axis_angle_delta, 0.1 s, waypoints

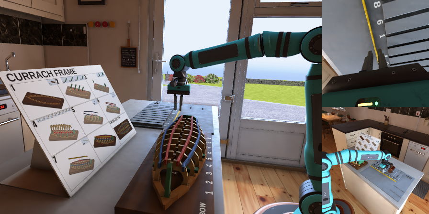R 652 -249 50, 0 1 -100, 100 -4 0, 15. Camera 573 828 309, 15 -96 -23, -99 -16 3

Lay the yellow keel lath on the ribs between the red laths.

position: 0.1 -0.4 -0.5; rotation: -0.96 -0.21 -0.16 0.3
